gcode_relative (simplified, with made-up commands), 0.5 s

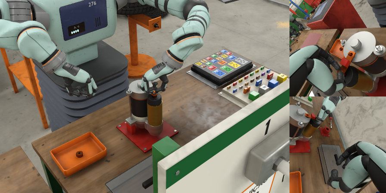R 446 -219 252, 0 0 -100, 76 65 0, 6, tips 14 26 91, 15 52 91, 5 37 62. L 488 -4 185, 0 0 -100, 39 92 0, 0, tips 15 -29 91, 15 -47 92, 5 -36 57. Base. Camera 1133 -520 795, -64 48 -60, 62 79 -3

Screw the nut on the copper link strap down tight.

T1 G91 G1 X-0.1 Y0.0 Z0.0 A0.0 B0.0 C0.0 S6.2
T2 G91 G1 X-0.6 Y0.1 Z0.2 A-0.3 B0.2 C-6.7 S4.1
T2 M100 (thumb) -0.5 9.2 2.8
T2 M100 (index) -1.6 -9.8 3.6
T2 M100 (middle) 0.1 -0.1 1.0
